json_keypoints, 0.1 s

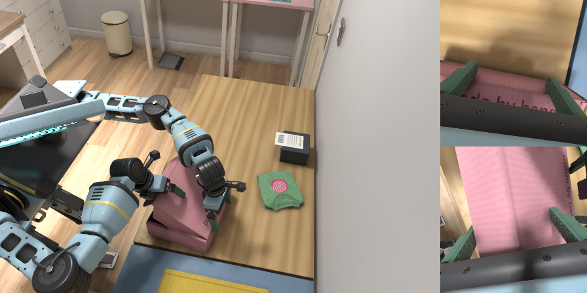R 499 1 911, 37 34 -86, 93 -11 36, 110. L 688 6 848, 23 -5 -97, -15 -99 1, 110. Base. Camera 769 -618 1813, -11 69 -71, 98 20 4
{"right": {"points": [454.5, -39.3, 1014.8, 438.9, 8.1, 887.8, 559.5, -5.5, 934.4]}, "left": {"points": [660.0, 12.0, 964.2, 678.2, -57.7, 848.4, 697.3, 70.5, 846.8]}, "base": [0.0, 0.0, 0.000]}

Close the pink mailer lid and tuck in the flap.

{"right": {"points": [458.6, -38.2, 1015.7, 438.6, 9.2, 889.4, 560.5, -5.5, 931.1]}, "left": {"points": [659.3, 11.5, 963.2, 676.4, -58.0, 847.1, 696.3, 70.1, 845.7]}, "base": [0.1, 0.0, 0.000]}
